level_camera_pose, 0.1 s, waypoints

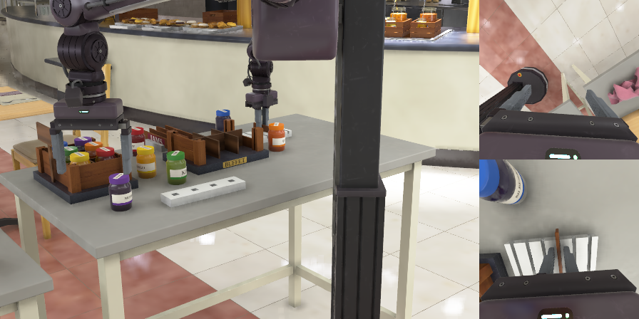R 67 546 2181, 0 100 0, 77 0 63, 18. L -268 342 1089, 0 100 0, -99 0 10, 110. Base. Camera 586, -1 29 96, 100 2 0
R517636795500600500577500563018 L433585522500600500401500510110 B500500500

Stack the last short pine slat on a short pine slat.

R517637795500600500577500563000
